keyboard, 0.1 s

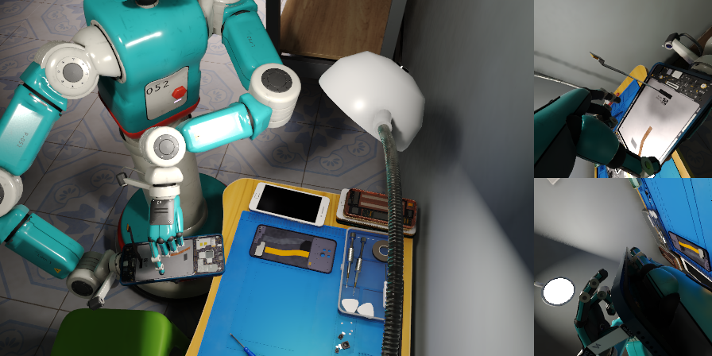R -163 614 363, 47 -88 0, 88 47 3, 20, tips 37 68 49, 18 96 62, 3 100 68, -12 97 63, -27 82 56. L -159 624 371, 5 99 -12, 1 11 99, 47, tips 10 8 80, 10 -70 80, 4 -29 50, -7 -26 44, -14 -25 41. Camera 782, 0 77 64, 100 0 0

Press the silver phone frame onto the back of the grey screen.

R> x1 L> middle 0 0 -1
